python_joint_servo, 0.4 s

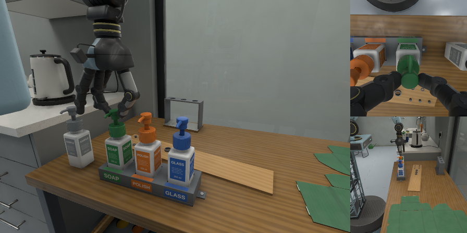R joints -20 30 -7 136 20 15 -92, 494 112 207, 1 3 -100, 5 100 3, 20, tips 0 -21 174, 30 95 176, 0 22 177, -30 95 176. Torso joints 644. Base. Camera 130 -193 339, 89 33 -32, 35 -94 0
arm.servo_j([-0.352, 0.518, -0.128, 2.367, 0.341, 0.259, -1.613])
arm.gripper.move(0.020)
arm.move_thumb(0.000, -0.021, 0.174)
arm.move_index(0.030, 0.095, 0.176)
arm.move_middle(0.000, 0.022, 0.177)
arm.move_ring(-0.030, 0.095, 0.176)
torso.move(0.644)
base.move(0.000, 0.000, 0.000)

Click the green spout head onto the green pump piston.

arm.servo_j([-0.353, 0.525, -0.127, 2.367, 0.343, 0.251, -1.612])
arm.gripper.move(0.022)
arm.move_thumb(0.000, -0.022, 0.174)
arm.move_middle(0.000, 0.023, 0.177)
